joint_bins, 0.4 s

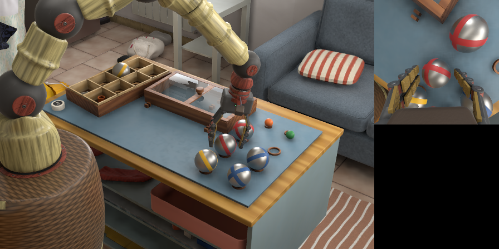R joints 31 33 32 75 5 49 -71, 560 -289 60, -10 14 -98, 59 -79 -17, 85. Torso joints 291. Base. Camera -671 -1022 1045, 68 49 -54, 58 -81 0

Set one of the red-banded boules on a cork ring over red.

128 130 128 127 128 128 128 114 128 128 128 128
